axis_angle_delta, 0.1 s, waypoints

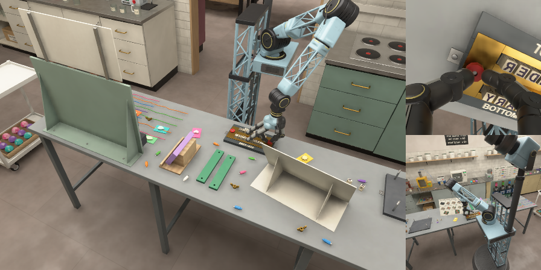R 215 -489 52, -2 -1 -100, -95 -33 2, 9, tips 0 -11 171, 30 126 156, 0 21 177, -30 126 156. Base. Camera 403 -1766 1192, -32 68 -66, 91 42 -1

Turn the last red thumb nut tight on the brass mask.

position: -0.1 -0.3 -0.3; rotation: -0.01 0.01 -1.00 30.5; gripper: 0.0; thumb: 0.0 1.4 -0.7; index: 0.0 0.0 0.0; middle: 0.0 -1.3 -0.4; ring: 0.0 0.0 0.0
base: 0.1 0.0 0.0
